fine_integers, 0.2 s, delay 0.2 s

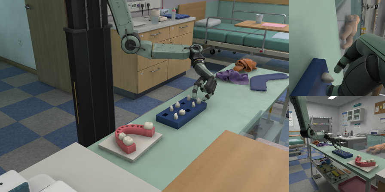R 541 154 63, 9 -75 -66, 100 9 4, 18, tips 19 30 149, 20 82 150, 8 52 89, -13 48 80. Camera 1185 -882 605, -64 65 -41, 71 70 0
54123,15352,6349,16326,17566,-7002,1768,1903,3007,14869,2010,8157,15008,837,5214,8892,-1330,4843,7953

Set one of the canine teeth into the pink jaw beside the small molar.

54080,15325,4802,16328,17594,-6977,1761,1916,2999,14871,2001,8133,15003,831,5275,8877,-1327,4846,7914
